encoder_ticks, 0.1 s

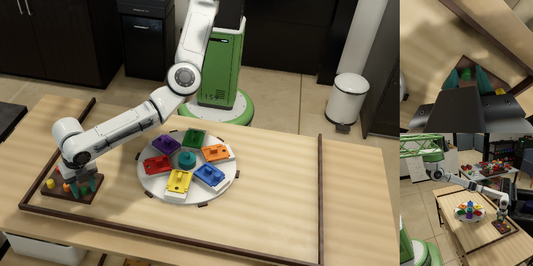R joints -7 57 77 54 -55 -81 -91, 844 -254 50, 0 0 -100, 71 -71 0, 40. Torso joints 505. Base. Camera 1524 223 986, -73 -14 -67, -21 98 3
1970,2692,2920,2666,1417,1132,1009,40,505,0,0,2048

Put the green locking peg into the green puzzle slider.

1969,2692,2920,2667,1417,1132,1008,0,505,0,0,2048
